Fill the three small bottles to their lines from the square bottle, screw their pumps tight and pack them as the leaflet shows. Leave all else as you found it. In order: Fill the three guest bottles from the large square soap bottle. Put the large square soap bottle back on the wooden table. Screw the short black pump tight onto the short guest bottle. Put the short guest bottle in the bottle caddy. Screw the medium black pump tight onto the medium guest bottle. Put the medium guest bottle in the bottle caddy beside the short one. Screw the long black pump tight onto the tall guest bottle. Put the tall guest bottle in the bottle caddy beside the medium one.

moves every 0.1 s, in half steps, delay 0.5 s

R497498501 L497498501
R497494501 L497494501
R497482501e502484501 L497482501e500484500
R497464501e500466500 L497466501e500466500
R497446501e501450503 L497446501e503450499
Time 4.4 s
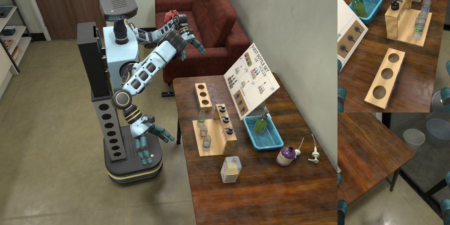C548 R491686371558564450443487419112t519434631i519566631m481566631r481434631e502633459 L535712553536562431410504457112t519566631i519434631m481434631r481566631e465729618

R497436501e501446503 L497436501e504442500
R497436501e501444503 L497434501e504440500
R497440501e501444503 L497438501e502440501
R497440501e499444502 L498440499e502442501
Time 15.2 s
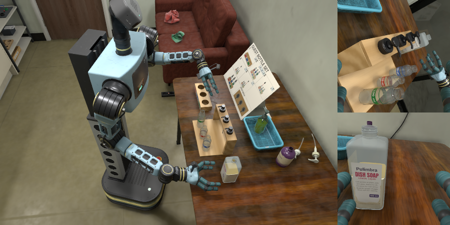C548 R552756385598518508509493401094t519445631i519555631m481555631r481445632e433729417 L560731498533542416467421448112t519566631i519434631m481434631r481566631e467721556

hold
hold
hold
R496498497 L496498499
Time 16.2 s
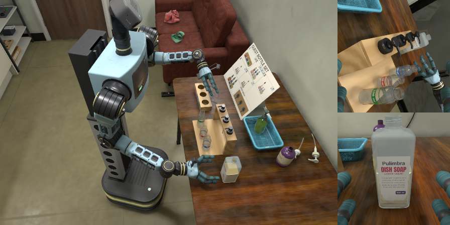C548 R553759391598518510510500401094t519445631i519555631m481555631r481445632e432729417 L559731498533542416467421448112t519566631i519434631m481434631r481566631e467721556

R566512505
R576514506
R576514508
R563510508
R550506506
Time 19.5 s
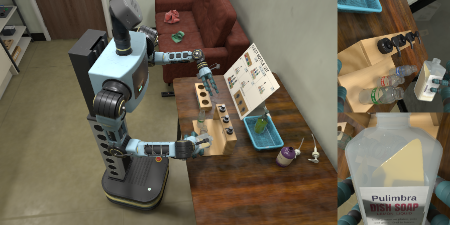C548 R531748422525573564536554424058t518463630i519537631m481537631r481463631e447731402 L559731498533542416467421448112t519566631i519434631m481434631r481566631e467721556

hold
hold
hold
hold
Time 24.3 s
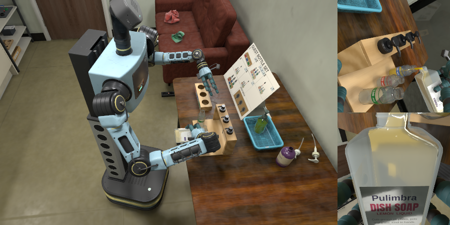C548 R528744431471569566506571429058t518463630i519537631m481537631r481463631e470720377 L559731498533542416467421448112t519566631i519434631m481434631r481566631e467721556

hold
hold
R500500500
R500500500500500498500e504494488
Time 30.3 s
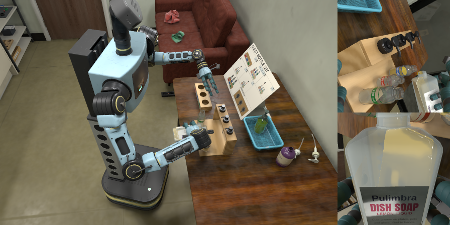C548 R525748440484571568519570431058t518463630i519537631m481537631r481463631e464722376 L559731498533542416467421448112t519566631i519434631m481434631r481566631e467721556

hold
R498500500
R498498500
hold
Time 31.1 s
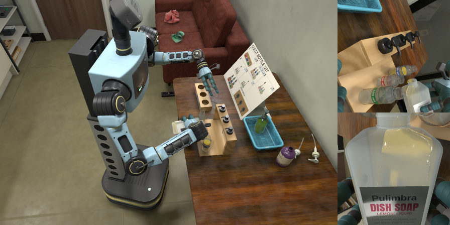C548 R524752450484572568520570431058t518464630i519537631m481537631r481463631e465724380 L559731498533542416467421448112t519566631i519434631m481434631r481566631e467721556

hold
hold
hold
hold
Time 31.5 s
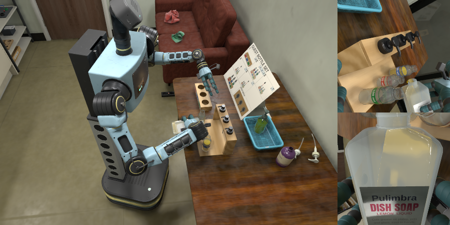C548 R524752450484572568520570431058t518464630i519537631m481537631r481463631e465724380 L559731498533542416467421448112t519566631i519434631m481434631r481566631e467721556

hold
hold
hold
hold
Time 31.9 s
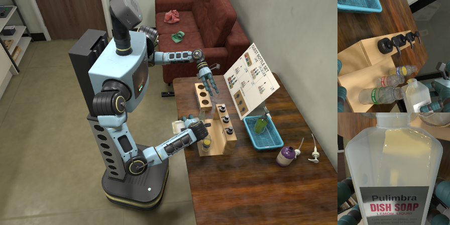C548 R524752450484572568520570431058t518464630i519537631m481537631r481463631e465724380 L559731498533542416467421448112t519566631i519434631m481434631r481566631e467721556

hold
hold
hold
hold
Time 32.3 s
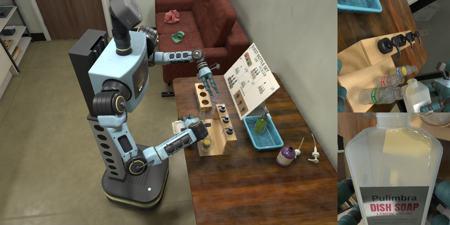C548 R524752450484572568520570431058t518464630i519537631m481537631r481463631e465724380 L559731498533542416467421448112t519566631i519434631m481434631r481566631e467721556

hold
hold
hold
hold
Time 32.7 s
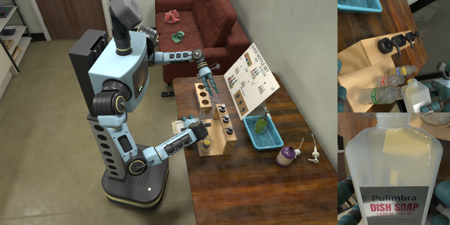C548 R524752450484572568520570431058t518464630i519537631m481537631r481463631e465724380 L559731498533542416467421448112t519566631i519434631m481434631r481566631e467721556

hold
hold
R504494499498500510500
R511490498497500518500
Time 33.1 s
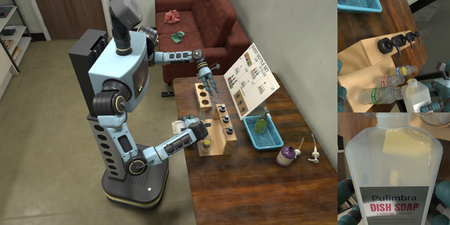C548 R524752450484572568520570431058t518464630i519537631m481537631r481463631e465724380 L559731498533542416467421448112t519566631i519434631m481434631r481566631e467721556

R514486498498500526500
R511484498497500528500
R502482498498500526500
R496484499496500522500
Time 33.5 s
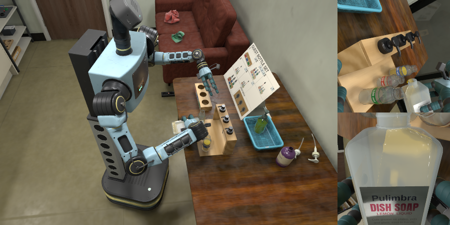C548 R524752450484572568520570431058t518464630i519537631m481537631r481463631e465724381 L559731498533542416467421448112t519566631i519434631m481434631r481566631e467721556

R494488499
hold
hold
hold
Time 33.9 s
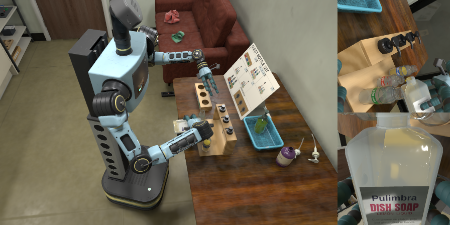C548 R526750450474570567510571430058t518464630i519537631m481537631r481463631e472722383 L559731498533542416467421448112t519566631i519434631m481434631r481566631e467721556

hold
hold
hold
R498496498500500502500
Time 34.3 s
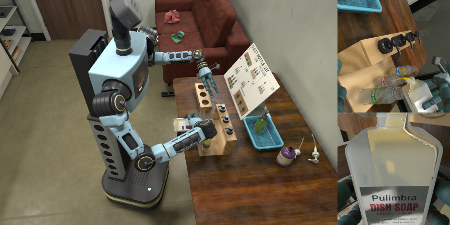C548 R526748450469568566504571429058t518464630i519537631m481537631r481463631e473722384 L559731498533542416467421448112t519566631i519434631m481434631r481566631e467721556

R498496498499500504500
hold
hold
hold
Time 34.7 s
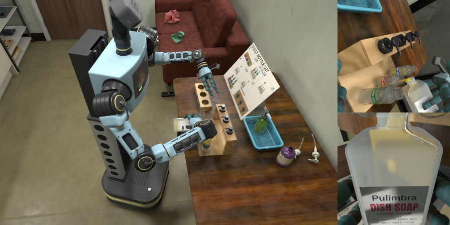C548 R526748450469568566504570429058t518464630i519537631m481537631r481463631e473722384 L559731498533542416467421448112t519566631i519434631m481434631r481566631e467721556

hold
hold
hold
R498496500
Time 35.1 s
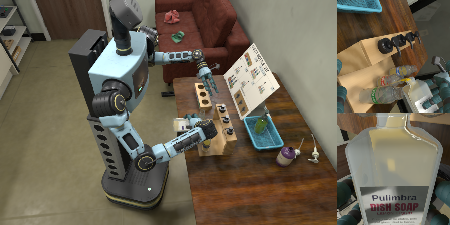C548 R526748450468568566503570429058t518464630i519537631m481537631r481463631e474722384 L559731498533542416467421448112t519566631i519434631m481434631r481566631e467721556

hold
hold
hold
hold
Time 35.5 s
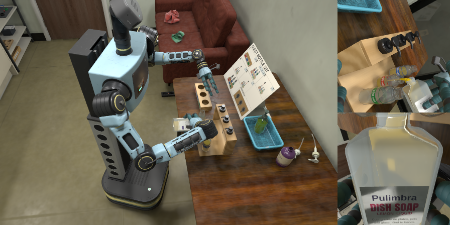C548 R526748450468568566503570429058t518464630i519537631m481537631r481463631e474722384 L559731498533542416467421448112t519566631i519434631m481434631r481566631e467721556

hold
hold
R500498500500500502500
R500496500501500504500
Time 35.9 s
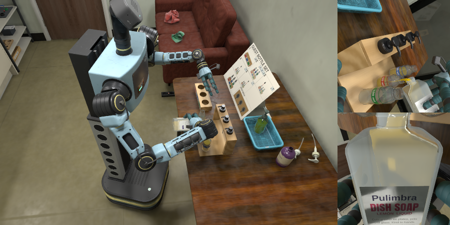C548 R526748450468568566503570429058t518464630i519537631m481537631r481463631e474722384 L559731498533542416467421448112t519566631i519434631m481434631r481566631e467721556

hold
hold
R496498497500500500500
hold
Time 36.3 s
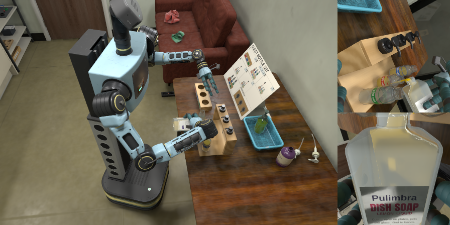C548 R526748450468568566503570429058t518464630i519537631m481537631r481463631e474722384 L559731498533542416467421448112t519566631i519434631m481434631r481566631e467721556

hold
hold
hold
hold
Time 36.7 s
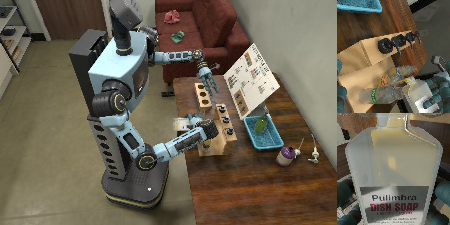C548 R526748450466567566502571429058t518464630i519537631m481537631r481463631e474721385 L559731498533542416467421448112t519566631i519434631m481434631r481566631e467721556

R500498500
R502498500500500498500
hold
hold
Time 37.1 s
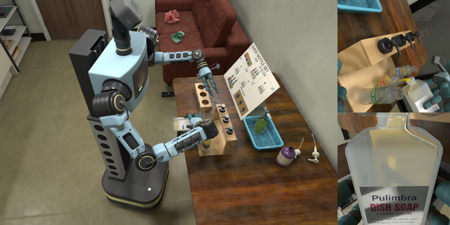C548 R526748450466567566502571429058t518464630i519537631m481537631r481463631e474721384 L559731498533542416467421448112t519566631i519434631m481434631r481566631e467721556

R498500498
hold
hold
hold
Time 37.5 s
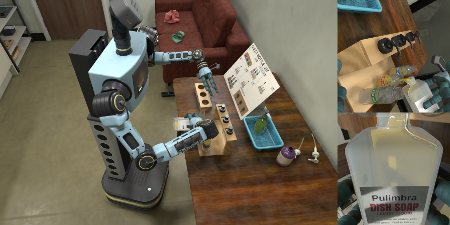C548 R526748450467567566502571429058t518464630i519537631m481537631r481463631e475721385 L559731498533542416467421448112t519566631i519434631m481434631r481566631e467721556

hold
hold
R498504500502500488500
R496512499502500478500
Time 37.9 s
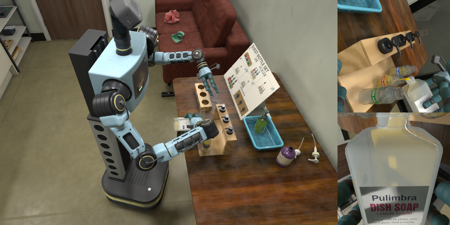C548 R526748450467567566502571429058t518464630i519537631m481537631r481463631e475721385 L559731498533542416467421448112t519566631i519434631m481434631r481566631e467721556

R494516499503500472500
R492514497502500474500
R494508497503500482500
R494504497502500490500
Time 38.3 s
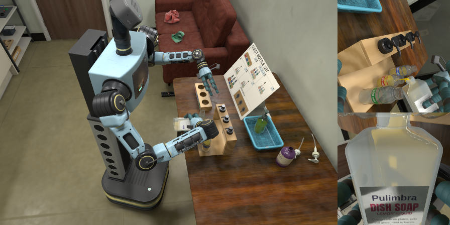C548 R526748450467567566502571429058t518464630i519537631m481537631r481463631e474722384 L559731498533542416467421448112t519566631i519434631m481434631r481566631e467721556

hold
hold
R498498500
hold
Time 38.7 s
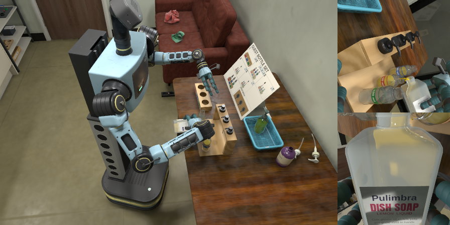C548 R526751450477571567512570430058t518464630i519537631m481537631r481463631e469723382 L559731498533542416467421448112t519566631i519434631m481434631r481566631e467721556

hold
hold
R495488503
R492478509
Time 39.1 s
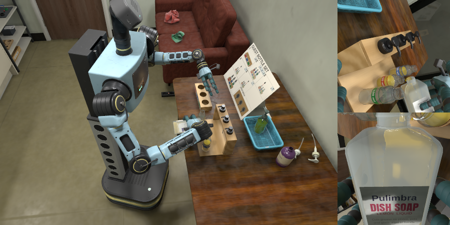C548 R526751450479571567514570430058t518463630i519537631m481537631r481463631e468723382 L559731498533542416467421448112t519566631i519434631m481434631r481566631e467721556

R488466522500500498500
R486458538
R484460558
R484466572502500498500
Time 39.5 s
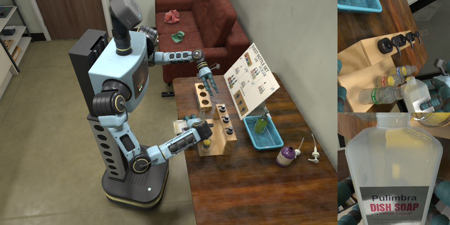C548 R526751450479571567514570430058t518464630i519537631m481537631r481463631e469723382 L559731498533542416467421448112t519566631i519434631m481434631r481566631e467721556

R487474577
R490482571
R494490552500500498500
R496496534
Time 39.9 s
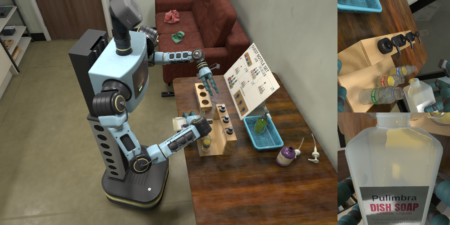C548 R524746454480571567515570430058t518464630i519537631m481537631r481463631e470723384 L559731498533542416467421448112t519566631i519434631m481434631r481566631e467721556

hold
hold
hold
hold
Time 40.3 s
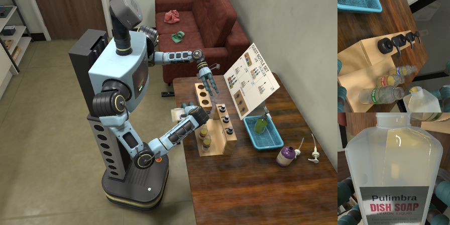C548 R523742467480571568515570431058t518463630i519537631m481537631r481463631e472724390 L559731498533542416467421448112t519566631i519434631m481434631r481566631e467721556

hold
hold
hold
hold
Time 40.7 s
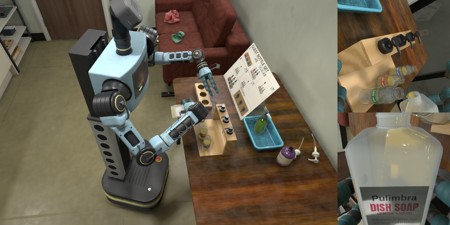C548 R523742470480571567516570431058t518463630i519537631m481537631r481463631e473724391 L559731498533542416467421448112t519566631i519434631m481434631r481566631e467721556

hold
hold
hold
hold
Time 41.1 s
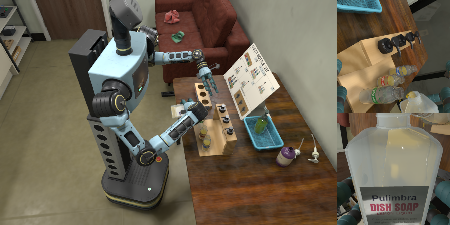C548 R523742470480571568516570431058t518463630i519537631m481537631r481463631e473724391 L559731498533542416467421448112t519566631i519434631m481434631r481566631e467721556

hold
hold
hold
hold
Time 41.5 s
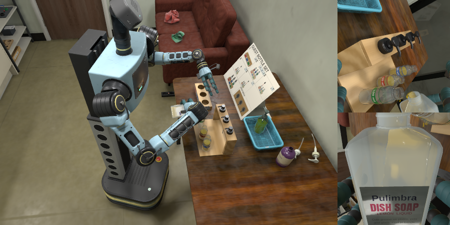C548 R523742470480571568516570431058t518463630i519537631m481537631r481463631e473724391 L559731498533542416467421448112t519566631i519434631m481434631r481566631e467721556

hold
hold
hold
hold
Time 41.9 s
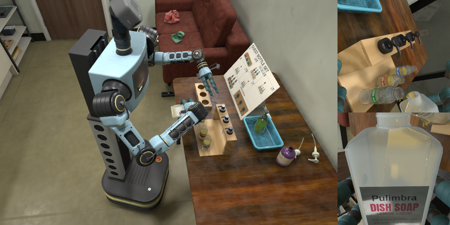C548 R523742470480571568516570431058t518463630i519537631m481537631r481463631e473724391 L559731498533542416467421448112t519566631i519434631m481434631r481566631e467721556

R504494501498500510500
R510490502499500520500
R512484500498500526500
R508480499497500528500
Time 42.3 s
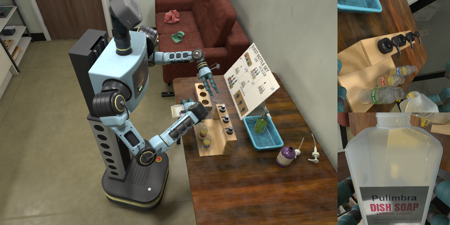C548 R523742470480571568516570431058t518464630i519537631m481537631r481463631e473724391 L559731498533542416467421448112t519566631i519434631m481434631r481566631e467721556

R500480498496500526500
R496482497496500522500
R494488497
hold
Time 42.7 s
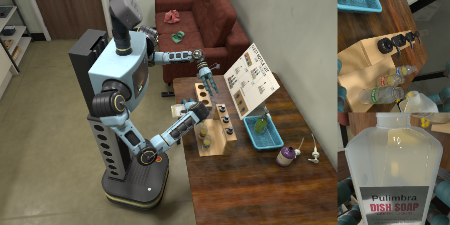C548 R524741470476570567511571430058t518463630i519537631m481537631r481463631e476723394 L559731498533542416467421448112t519566631i519434631m481434631r481566631e467721556

R496496499500500502500
hold
hold
hold
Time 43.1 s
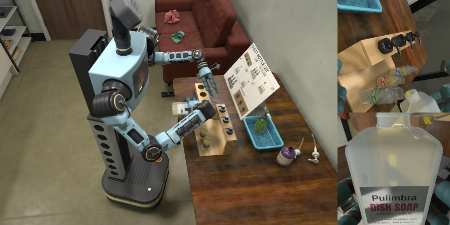C548 R524738470466567566501570429058t518464630i519537631m481537631r481463631e480721396 L559731498533542416467421448112t519566631i519434631m481434631r481566631e467721556

hold
hold
R498498498500500502500
R500496498499500504500
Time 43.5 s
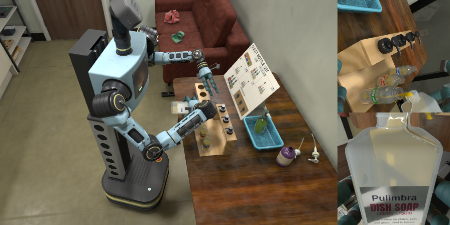C548 R524738470465567566500570429058t518464630i519537631m481537631r481463631e480721396 L559731498533542416467421448112t519566631i519434631m481434631r481566631e467721556

hold
hold
hold
hold
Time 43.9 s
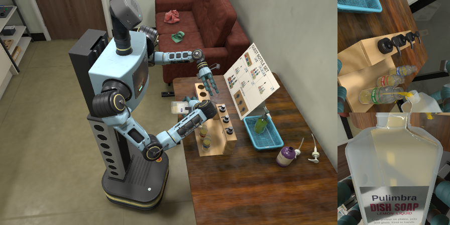C548 R524738470465567566500570429058t518464630i519537631m481537631r481463631e480721396 L559731498533542416467421448112t519566631i519434631m481434631r481566631e467721556

hold
hold
R496496497
hold
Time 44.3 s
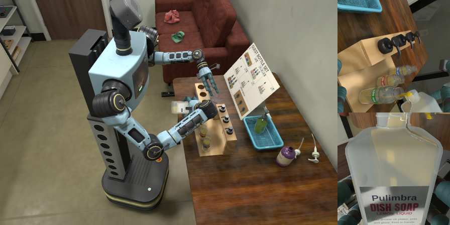C548 R524738470463566565498570428058t518464630i519537631m481537631r481463631e480721396 L559731498533542416467421448112t519566631i519434631m481434631r481566631e467721556

hold
hold
hold
hold
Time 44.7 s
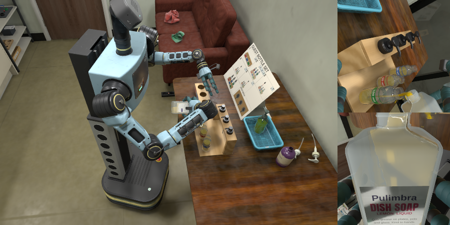C548 R524738470463566565498570428058t518464630i519537631m481537631r481463631e480721396 L559731498533542416467421448112t519566631i519434631m481434631r481566631e467721556

hold
R498498498502500502500
R500496498501500504500
R500494498499500506500
